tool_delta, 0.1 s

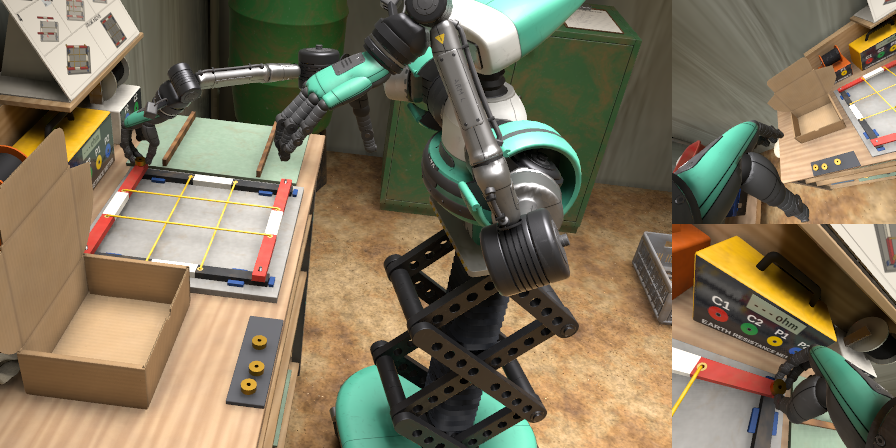R -361 781 1391, 0 100 0, -94 0 33, 13, tips 13 33 123, 24 63 125, 5 59 124, -10 40 59, -21 40 54. L 27 433 847, 0 100 0, 98 0 18, 96, tips 15 12 123, 21 -106 124, 4 -106 125, -13 -107 122, -28 -104 102. Base. Camera 1701, 5 55 83, 100 -9 0

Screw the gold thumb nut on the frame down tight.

R502501499500499550487t505511497i498494498m501499500r500501498l500501499 L499499500 B500500500
